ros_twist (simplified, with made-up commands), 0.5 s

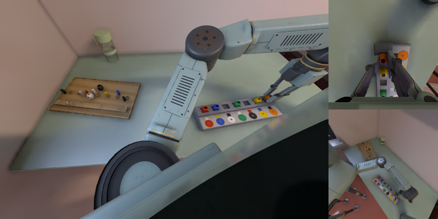R 283 -583 63, 0 1 -100, -96 27 0, 20. Base. Head -27 57. Camera 218 -32 428, 48 -24 -84, -45 -89 0

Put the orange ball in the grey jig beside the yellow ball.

twist: {linear: {x: 0.000, y: 0.002, z: -0.014}, angular: {x: 0.00, y: 0.00, z: 0.00}}
gripper: {position: 0.017}
cmd_vel: {linear: {x: 0.000, y: 0.000}, angular: {z: 0.000}}
head: {pan: 0.00, tilt: 0.00}
